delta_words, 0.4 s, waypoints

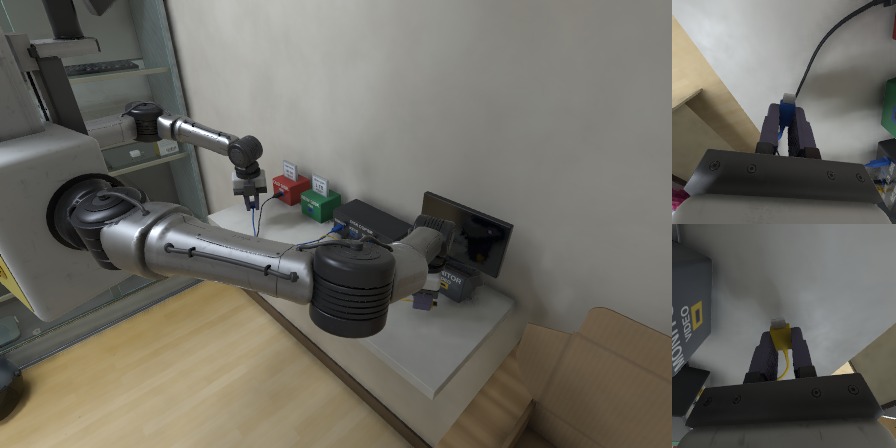R 192 590 617, 0 100 0, -22 0 -98, 20. L -254 559 997, -2 100 6, 98 0 19, 15. Base. Camera 637, 0 53 85, 100 0 0

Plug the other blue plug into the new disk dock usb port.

R right 9 up 1 away 11 ccw 18 close 20 L right 53 near 7 cw 18 close 15 B500500500
